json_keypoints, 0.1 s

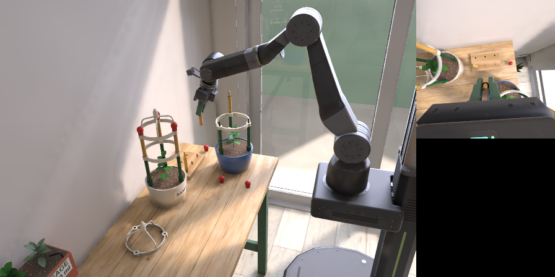R 652 -65 301, 35 -2 -94, -8 -100 0, 13. Base. Camera 110 1185 988, 33 -79 -52, -94 -34 -7
{"arm": {"points": [610.2, -61.9, 413.1, 653.5, -48.3, 300.8, 651.0, -81.4, 300.7]}, "base": [0.0, 0.0, 0.000]}

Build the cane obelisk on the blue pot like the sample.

{"arm": {"points": [577.3, -69.8, 445.9, 619.3, -61.7, 333.3, 618.4, -81.7, 333.3]}, "base": [0.0, -0.1, 0.000]}
